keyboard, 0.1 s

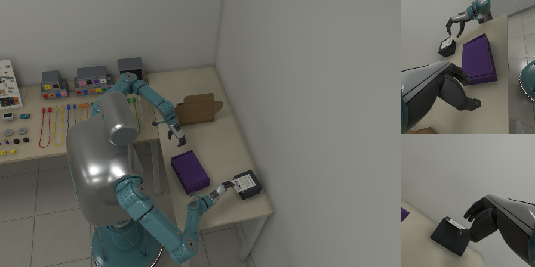R 233 1488 851, 64 56 53, 52 -82 24, 32, tips 15 23 124, 21 70 125, 4 71 125. L -56 1448 1111, -15 98 9, -83 -18 53, 50, tips 16 -14 125, 21 -79 125, 4 -79 125. Base. Camera 2387, 5 78 63, 100 -6 0

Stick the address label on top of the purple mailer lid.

R> d8 f5 w4
